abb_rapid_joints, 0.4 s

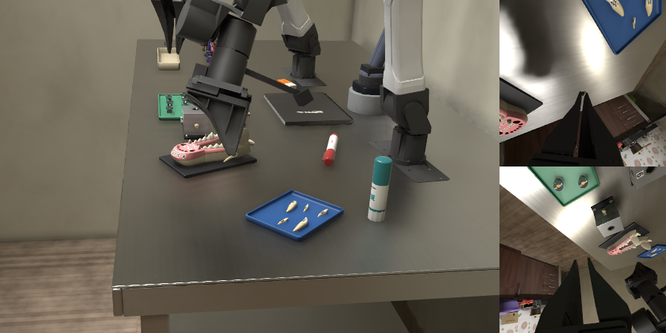R joints 35 33 59 58 73 -26, 452 9 152, 23 52 -82, -91 42 0, 15. L joints 1 9 111 38 114 -21, 410 378 74, 35 40 -85, 21 85 48, 5. Camera 616 1250 425, -24 -89 -39, -97 24 4
T_ROB_R: MoveAbsJ [34.6,32.7,58.7,58.0,73.0,-25.9], vmax, fine, tool0;
T_ROB_R: g_MoveTo 14.6;
T_ROB_L: MoveAbsJ [0.8,8.9,110.8,38.2,113.6,-21.3], vmax, fine, tool0;
T_ROB_L: g_MoveTo 4.8;

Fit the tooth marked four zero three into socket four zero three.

T_ROB_R: g_MoveTo 14.5;
T_ROB_L: MoveAbsJ [6.0,13.7,104.7,44.8,115.6,-30.4], vmax, fine, tool0;
T_ROB_L: g_MoveTo 3.8;
